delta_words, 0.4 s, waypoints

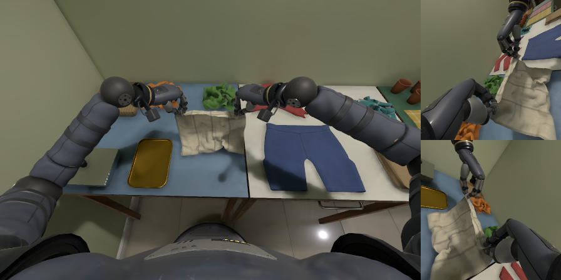R 102 453 411, -16 98 15, -69 -22 69, 0, tips 14 41 125, 24 50 126, 5 50 126, -10 43 56, -22 42 51. L -108 452 411, 16 97 15, -69 22 -69, 0, tips 16 -44 122, 23 -58 125, 5 -53 124, -10 -43 55, -22 -42 51. Base. Head 0 57. Camera 615, 0 84 54, 100 0 0

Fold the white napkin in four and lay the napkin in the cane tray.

R down 24 away 30 tipnear 1 tipright 1t504522491i496487494m500489494r500500500l500500500 L left 1 down 24 away 30 tipnear 1 tipleft 1t501486494i498510496m501506497r500500500l500500500 B500500500
